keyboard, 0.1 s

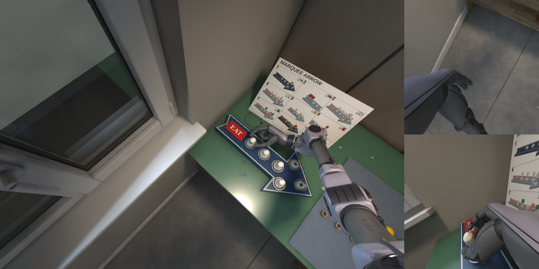R 243 837 299, -87 43 -24, -27 -2 96, 35, tips 14 22 124, 23 72 125, 5 72 125, -11 40 66, -27 38 59. L -159 1073 -440, 30 61 -73, 20 -79 -58, 96, tips 15 12 123, 26 -105 124, 5 -106 125, -16 -106 122, -40 -102 103. Base. Camera 1733, 0 93 36, 100 0 0

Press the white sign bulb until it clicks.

R> s1 i1 l4
